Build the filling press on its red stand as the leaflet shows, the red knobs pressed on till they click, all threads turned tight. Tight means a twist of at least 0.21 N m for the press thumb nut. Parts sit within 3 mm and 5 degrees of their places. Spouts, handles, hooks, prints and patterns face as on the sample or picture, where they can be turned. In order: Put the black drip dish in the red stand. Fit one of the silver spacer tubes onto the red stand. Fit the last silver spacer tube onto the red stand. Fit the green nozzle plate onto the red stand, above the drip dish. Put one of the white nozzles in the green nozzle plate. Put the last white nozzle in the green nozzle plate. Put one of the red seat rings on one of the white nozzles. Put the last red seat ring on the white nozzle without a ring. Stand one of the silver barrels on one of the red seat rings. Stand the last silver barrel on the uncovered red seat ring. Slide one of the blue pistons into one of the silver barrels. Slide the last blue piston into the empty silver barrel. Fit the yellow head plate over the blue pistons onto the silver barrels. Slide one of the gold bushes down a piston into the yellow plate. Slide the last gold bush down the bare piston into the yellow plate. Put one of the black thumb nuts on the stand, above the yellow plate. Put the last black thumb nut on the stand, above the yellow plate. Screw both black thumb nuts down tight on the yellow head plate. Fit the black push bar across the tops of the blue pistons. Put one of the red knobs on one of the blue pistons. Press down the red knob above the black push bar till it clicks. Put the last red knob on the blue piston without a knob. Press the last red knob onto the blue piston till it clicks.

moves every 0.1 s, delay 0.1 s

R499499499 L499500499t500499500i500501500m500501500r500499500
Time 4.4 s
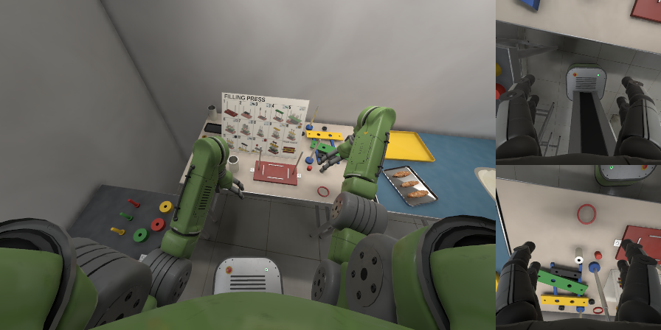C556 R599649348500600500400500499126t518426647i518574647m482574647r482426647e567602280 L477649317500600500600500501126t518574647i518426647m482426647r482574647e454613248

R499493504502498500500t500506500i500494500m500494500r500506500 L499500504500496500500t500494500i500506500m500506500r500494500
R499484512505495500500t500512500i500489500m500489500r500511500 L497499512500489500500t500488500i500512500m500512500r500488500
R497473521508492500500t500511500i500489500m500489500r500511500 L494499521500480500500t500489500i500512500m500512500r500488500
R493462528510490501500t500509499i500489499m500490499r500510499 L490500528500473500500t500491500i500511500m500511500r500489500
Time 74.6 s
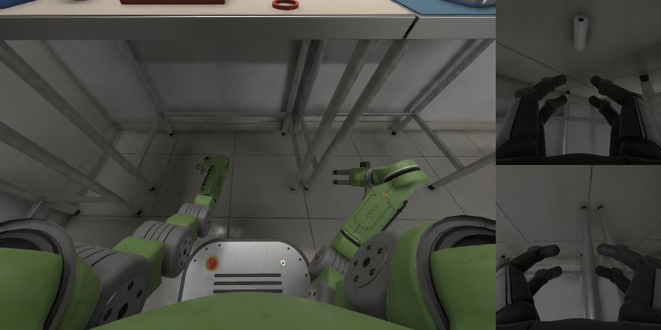C556 R601648334500587550400500499050t518467632i518533632m482533632r482467632e558634252 L436704387445571545437500422036t518526647i518474647m482474646r482526647e459637287

R499524500e499523499 L500524500e501520502
R500524500e499523499 L500524501e501520503
R500522499e500522500 L500521501e501520501
R500520499e500521500 L500520500e500521500
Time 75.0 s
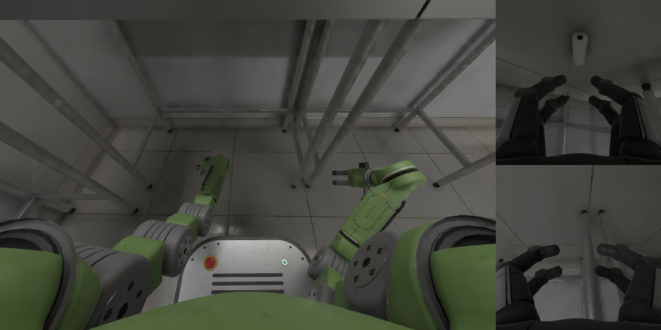C556 R601650334500587550400500499050t518467632i518533632m482533632r482467632e558635252 L436706387445571545437500422036t518526647i518474647m482474646r482526647e459636287

R500518500e501520501 L500518499e500522499
R500512500e502517502 L500512500e500521497
L500504500
hold
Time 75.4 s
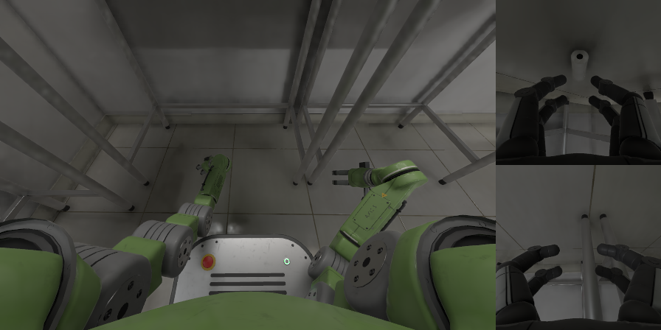C556 R601648334500587550400500499050t518467632i518533632m482533632r482467632e558633252 L436704387445571545437500423036t518526647i518474647m482474646r482526647e459636286

hold
hold
hold
L501507499
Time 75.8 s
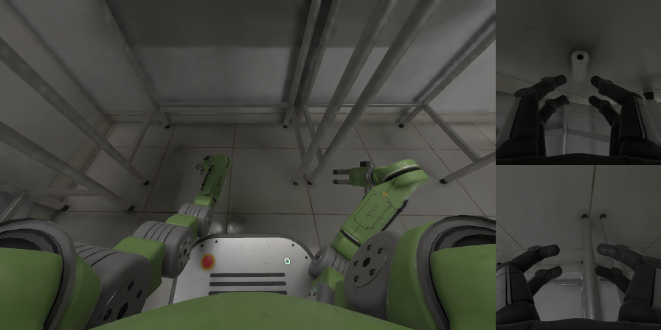C556 R601648334500587550400500499050t518467632i518533632m482533632r482467632e558633252 L436704387445571545437500422036t518526647i518474647m482474646r482526647e459636286

L501514497
L501515498
L501512500
L500507500
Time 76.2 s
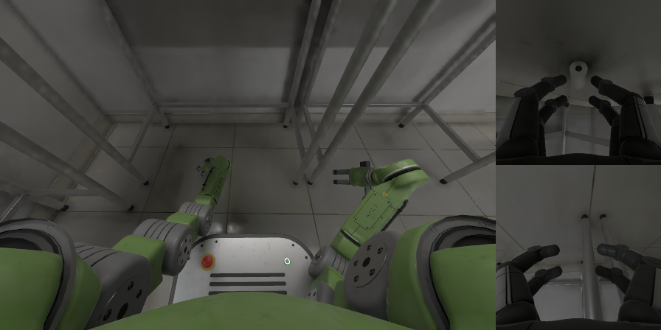C556 R601648334500587550400500499050t518467632i518533632m482533632r482467632e558633252 L436709386445571544437500422036t518526647i518474647m482474646r482526647e459634289

L500502500
hold
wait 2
L499500498t500497500i500503500m500502500r500496500
Lt500491500i500508500m500508500r500491500
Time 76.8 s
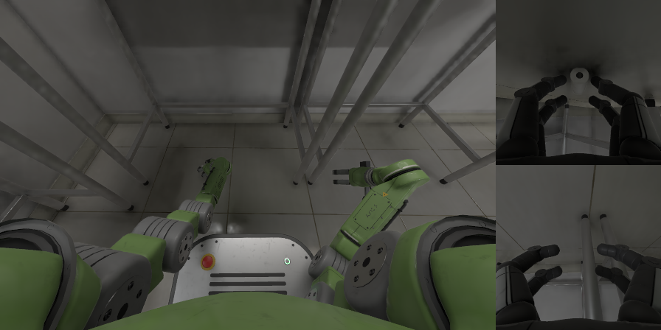C556 R601648334500587550400500499050t518467632i518533632m482533632r482467632e558633252 L437710386445571545437500422035t518526647i518474647m482474646r482525647e459634289

Lt500493500i500506500m500506500r500495500
Lt500495498i500510497m500508498r500492497
Lt500491497i500517495m500514496r500485495
L500500500t500489496i500519493m500517494r500482493
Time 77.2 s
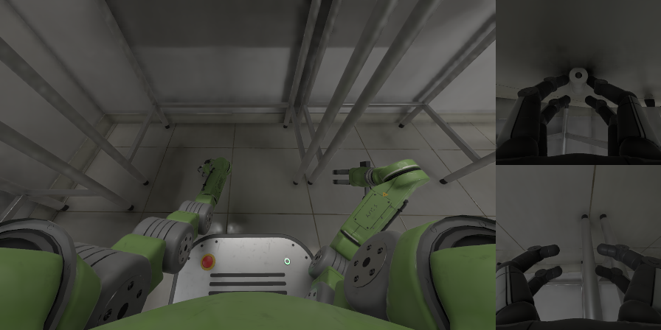C556 R601648334500587550400500499050t518467632i518533632m482533632r482467632e558633252 L436710386445571545437500422021t518518646i518481646m482482646r482517646e459635288

Lt500491497i500513496m500511496r500489496
Lt500492497i500509497m500503499r500498499
Lt500496499i500504499m500495502r500505502
hold
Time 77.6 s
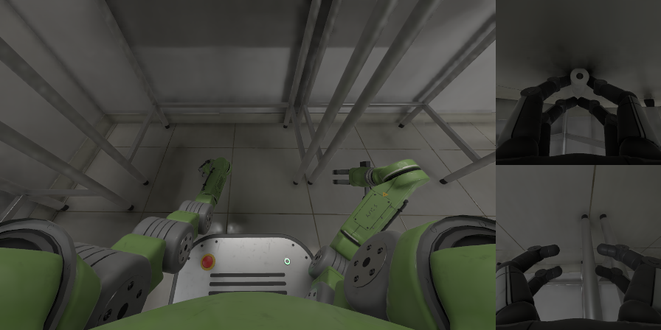C556 R601648334500587550400500499050t518467632i518533632m482533632r482467632e558633252 L436710386445571544437500422017t518517646i518483645m482492642r482506642e459634289

Lr500504502
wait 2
L500499500
L500498500
L500496500
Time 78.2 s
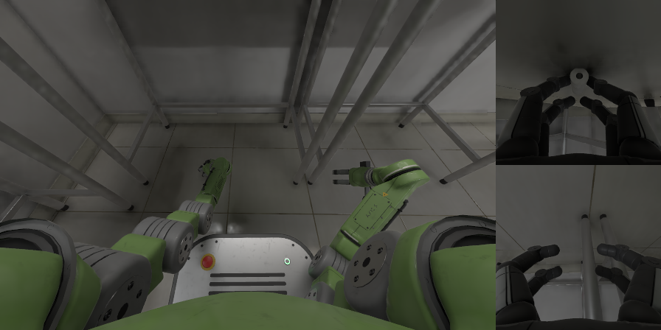C556 R601648334500587550400500499050t518467632i518533632m482533632r482467632e558633252 L436710386445571544437500422018t518517646i518483646m482488644r482511644e459634288

L500494500t500495499i500506499m500501500r500499500
L500492500
L500491500
L500494499t500495498i500508498m500501500r500499500
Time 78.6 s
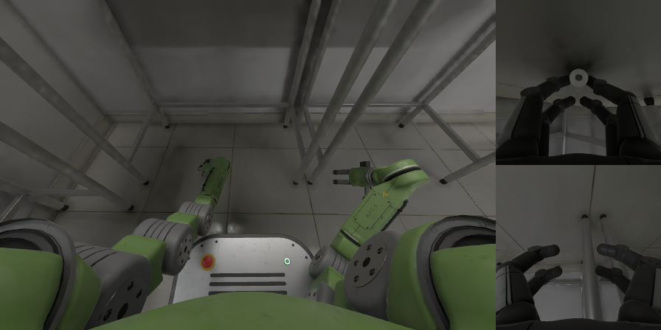C556 R601648334500587550400500499050t518467632i518533632m482533632r482467632e558633252 L436708386445571545437500422018t518517646i518482647m482489644r482510644e459635287

Lt500494498i500510497m500502500r500497500
Lt500492497i500511496m500504499r500496499
Lt500491497i500513495m500505498r500495498
Lt500490496i500515494m500507497r500494497
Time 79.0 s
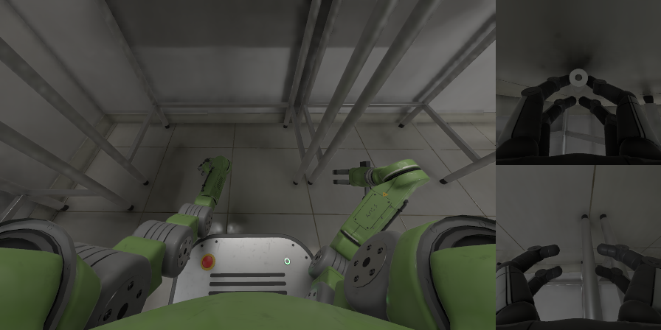C556 R601648334500587550400500499050t518467632i518533632m482533632r482467632e558633252 L436707386445571545437500423018t518516646i518483647m482491644r482507644e459636286

R500497500 L500497500t500489496i500517494m500507497r500493497
R500494500e500495500 L500494500r500494497e500494501
R500490499e500490500 L500490500m500505498e500488502
R500486499e500486500 L500486500e500485502
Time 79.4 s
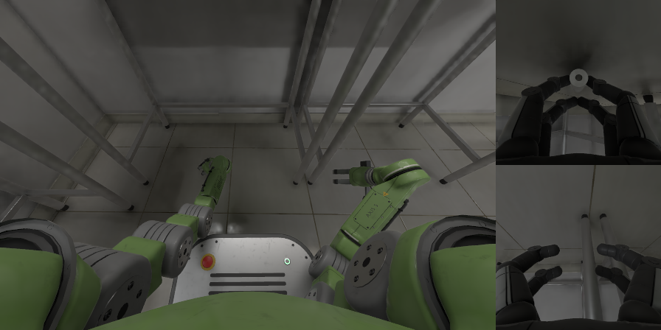C556 R601648334500587550400500499050t518467632i518533632m482533632r482467632e558632252 L436707386445571545437500422017t518516646i518483646m482493643r482505643e459635286

R500483500e500483500 L500483500e500483501
R499480500e500481500 L500479500e500481500
R499476500e501479501 L500476500e500480499
R500474499e501478502 L500474500e500481498
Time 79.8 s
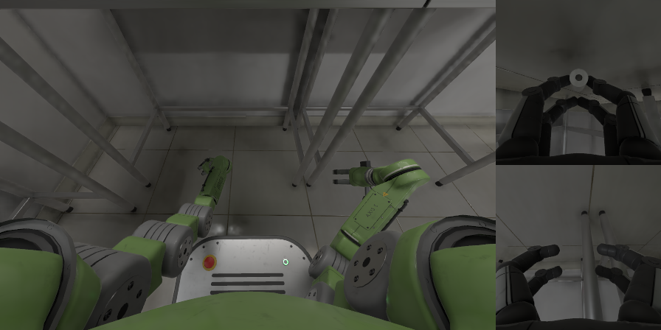C556 R600648334500587550400500499050t518467632i518533632m482533632r482467632e558632252 L436706386445571545437500422017t518516646i518483647m482493643r482505643e459635286

R500476499e501479501 L500475500e500481499
R500479500e500480501 L500479500e500480500
R500480500e500480501 L500481499e500480501
R500479500e500480500 L500480499e500480500
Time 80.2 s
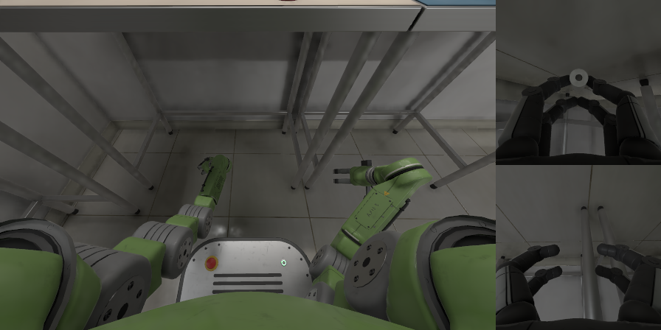C556 R601646334500587550400500499050t518467632i518533632m482533632r482467632e559631253 L437705386445571545437500422017t518516646i518483647m482493643r482505643e459635286

R500480499e500481500 L500480499e500480501
R500480499e500481500 L500479500e500479501
R500478500e500479500 L500478500e500479501
R500478500e500479500 L500479500e500479501
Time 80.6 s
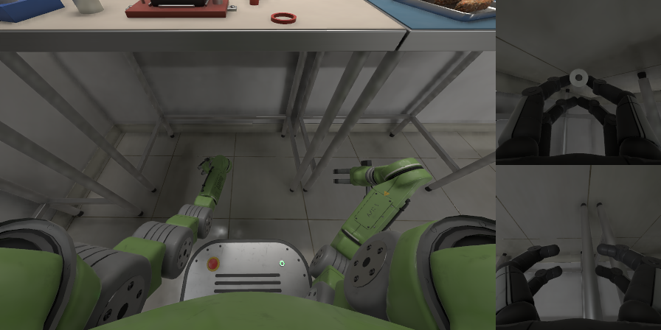C556 R601646334500587550400500499050t518467632i518533632m482533632r482467632e559631253 L437705386445571545437500422017t518516646i518483647m482493643r482505643e459635286

R499480500e500480500 L500480500e500479501
R499480499e500480500 L499479500e500480500
R500479499e500480500 L499478500e500480500
R500479499e500480500 L500479499e500480500
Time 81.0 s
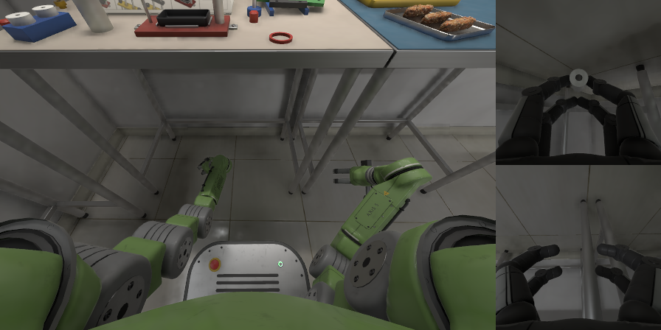C556 R600646334500587550400500499050t518467632i518533632m482533632r482467632e558631253 L436705386445571545437500423017t518516646i518483647m482493643r482505643e459635286

R500480500e500480500 L500480499e501479501
R500479500e500479501 L500479500e500479501
R500479500e500480501 L500478500e500479501
R499479499e500480500 L500479500e500479501
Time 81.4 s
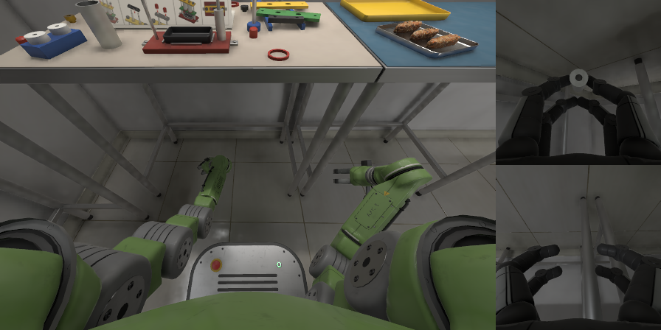C556 R601646334500587550400500499050t518467632i518533632m482533632r482467632e559631253 L436705386445571545437500422017t518516646i518483647m482493643r482505643e459635286

R499478499e500480500 L500479499e500480500
R500479500e500480500 L500479499e500480500
R500479500e500480501 L500479500e500479501
R500480499e500480500 L500480500e500479502
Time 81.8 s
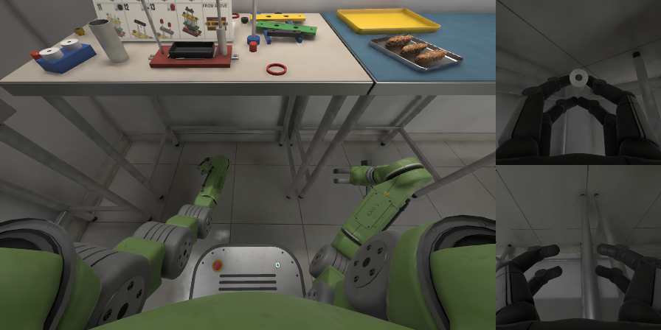C556 R601646334500587550400500499050t518467632i518533632m482533632r482467632e559631253 L437705386445571545437500422017t518516646i518483647m482493643r482505643e459635286

R500480499e500480500 L500480500e500480501
R500479499e500480501 L500479499e500481500
R500479500e500481501 L500479500e500480500
R500480500e500481500 L500480500e500480501
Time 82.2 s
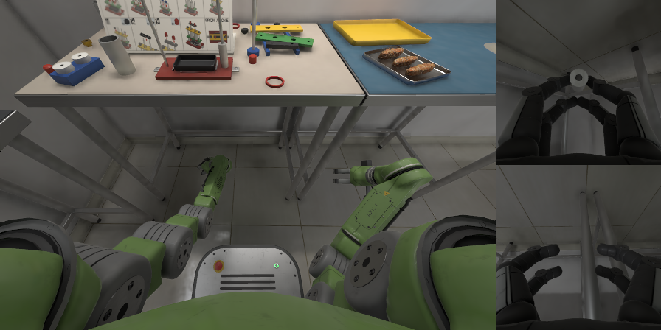C556 R601646334500587550400500499050t518467632i518533632m482533632r482467632e559631253 L437705386445571545437500422017t518516646i518483647m482493643r482505643e459635286

R499482499e500481500 L500481500e500480501
R499482499e500482500 L499481499e500480501
R500479499e500480500 L499479499e500480500
R500478500e500479500 L500479499e500479501
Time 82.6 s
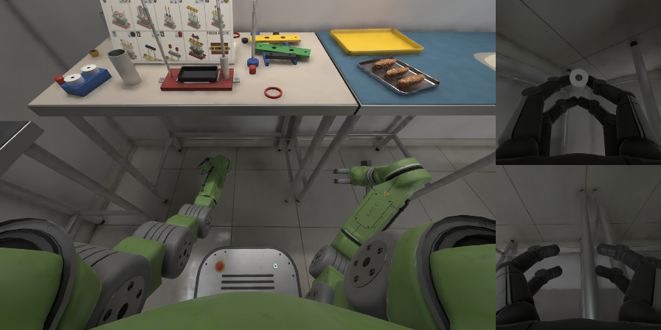C556 R600647334500587550400500499050t518467632i518533632m482533632r482467632e558631252 L436705386445571545437500422017t518516646i518483647m482493643r482505643e459635286

R500480500e500480500 L500481499e501478502
R500482499e499481499 L500482500e501478503
R500485499e499483499 L500485500e501479503
R499489499e499487499 L500488500e501485502
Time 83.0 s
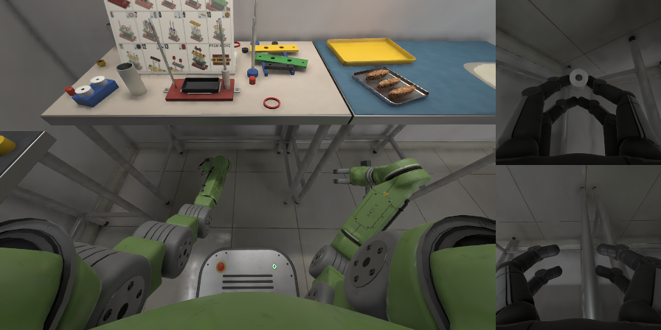C556 R601647334500587550400500499050t518467632i518533632m482533632r482467632e558632252 L436706386445571545437500422017t518516646i518483647m482493643r482505643e459635286

R499493500e500493500 L500492499e500492501
hold
R500498499 L500498500t500492497i499511496m500501500r500499500
R500498499 Lt500495498i499507497m500496501r500504501
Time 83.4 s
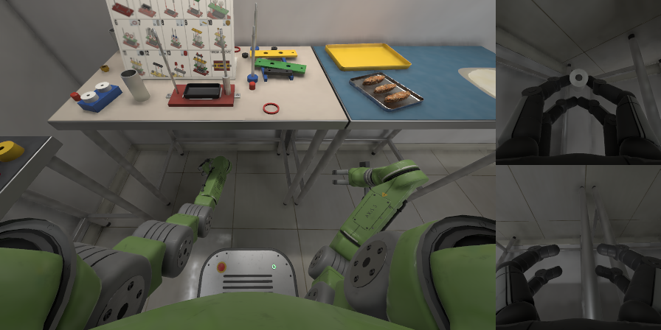C556 R600649334500587550400500499050t518467632i518533632m482533632r482467632e558633252 L436707385445571544437500422017t518516646i518483647m482493643r482505643e459636286

Li499507497
hold
L498498498
L492498489500499500500
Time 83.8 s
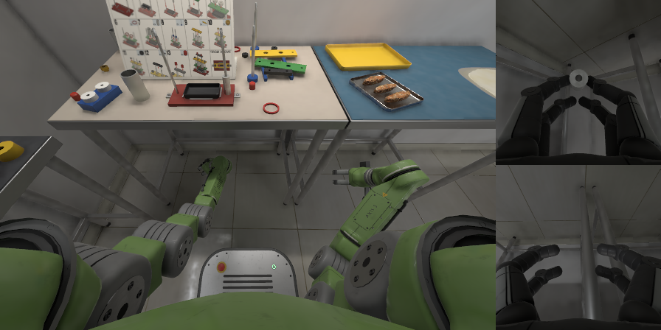C556 R601648334500587550400500499050t518467632i518533632m482533632r482467632e558633252 L436707386445571545437500423018t518517646i518483646m482489644r482509644e459636286

L485497477500497500500
L478496466499496499500
L472494460499495499500i499509497m500501500r500499500
L469493457499494498500t500493497i499510496m500503499r500497499
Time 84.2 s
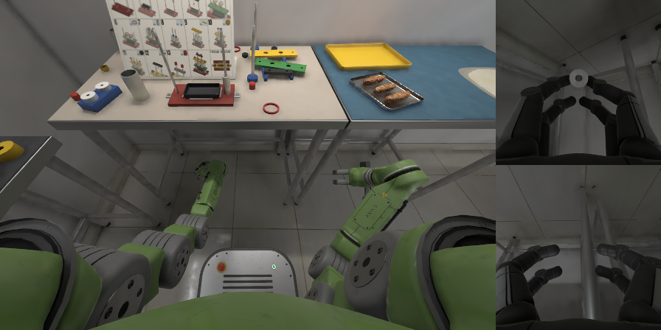C556 R601648334500587550400500499050t518467632i518533632m482533632r482467632e558633252 L429706375444572541440500420018t518517646i518483646m482489644r482509644e455643272

L469491458498493498500t500492497i499512496m500504499r500496499
L469489459498493497500t500491497i499514495m500505498r500495498
L469488459498493497500t500490497i499515495m500505498r500495498
L468486460497492496500t500489496i499517494m500506498r500494498
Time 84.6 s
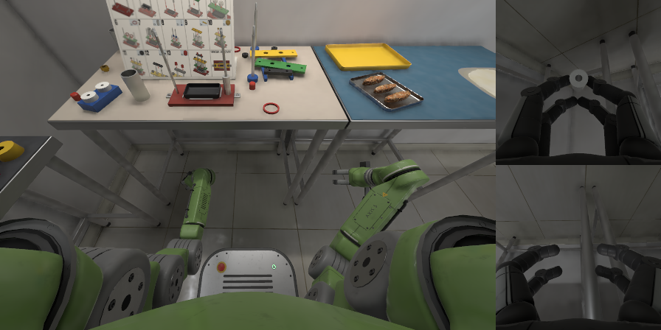C556 R601648334500587550400500499050t518467632i518533632m482533632r482467632e558633252 L416702356445576535448501415017t518516646i518483646m482492643r482506643e451646256

L468483462496492495500i499516494m500506498r500494498
L467479464496492494500i499516494
L468476465496491493500i499516493
L469471467496491492500
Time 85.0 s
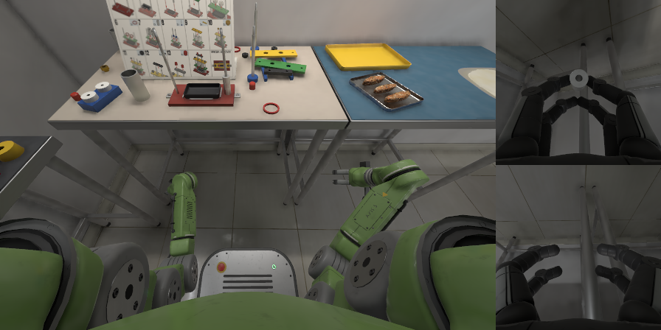C556 R601648334500587550400500499050t518467632i518533632m482533632r482467632e558633252 L402694339448582525458501409017t518516646i518483646m482493643r482505643e451646248

L470467470496491491500
L472462475495491490500
L474458479495492489500
L478453485495492487500
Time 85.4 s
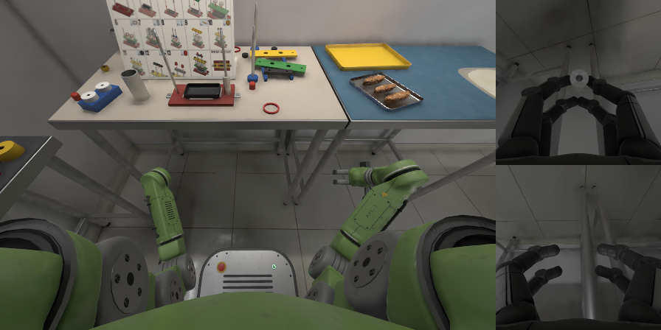C556 R601648334500587550400500499050t518467632i518533632m482533632r482467632e558633252 L390680327459590514469501405017t518516646i518484646m482493643r482505643e447644252

L482450490495492487500
L487451496496494488500
L491455500497495489500
L495464502498496491500
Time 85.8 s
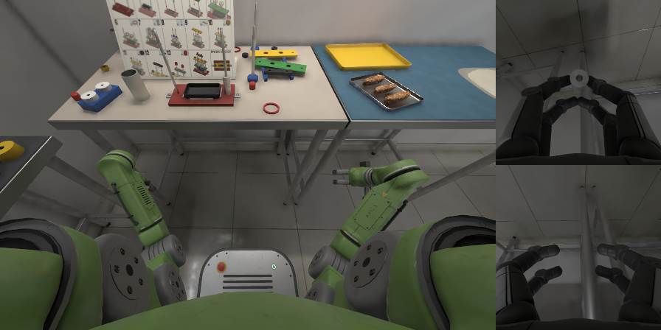C556 R601648334500587550400500499050t518467632i518533632m482533632r482467632e558633252 L384660323475597506478500402017t518516646i518484646m482493643r482505643e437634264

L497474502499498494500
L499487501499499497500
hold
L500499500
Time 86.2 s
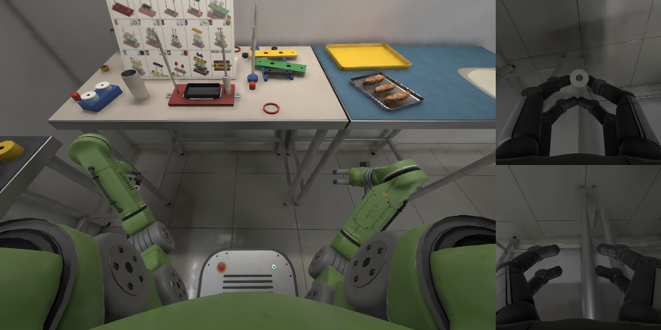C556 R601648334500587550400500499050t518467632i518533632m482533632r482467632e558633252 L383651323482598504481500402017t518516646i518484646m482493643r482505643e434627267

hold
hold
R500497499 L500497499
R500494499e500495500 L500494499e500492499
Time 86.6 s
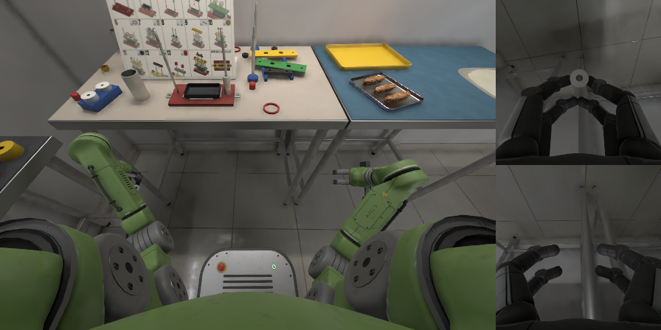C556 R601648334500587550400500499050t518467632i518533632m482533632r482467632e558633252 L383651323482598503481500402017t518516646i518484646m482493643r482505643e434626267

R500491499e500490500 L500491499e500488499
R501488500e500487500 L500487500t500488495i499515494r500495497e500486500
R501485500e500484500 L501484500e500485501
R500481499e500481500 L501481500e499481501
